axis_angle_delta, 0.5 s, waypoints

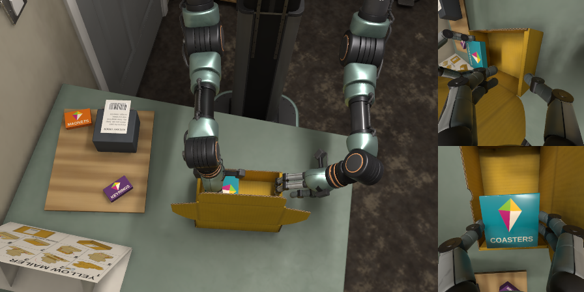R 527 -123 105, 0 19 -98, 100 1 0, 86, tips 0 -52 146, 12 51 147, -12 51 147. L 527 55 127, 0 -64 -77, 0 77 -64, 44, tips 0 31 146, 12 -30 147, -12 -30 147. Base. Camera 971 -113 1278, -44 -2 -90, -6 100 1

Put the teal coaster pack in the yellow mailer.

right position: 0.0 0.0 -3.2; gripper: 7.0; thumb: 0.0 2.7 -0.2; index: 0.0 -2.0 -0.1; middle: 0.0 -2.1 -0.1
left position: 0.0 0.0 0.0; gripper: 4.5; thumb: 0.0 0.0 0.0; index: 0.0 0.0 0.0; middle: 0.0 0.0 0.0
base: 0.0 0.0 0.0
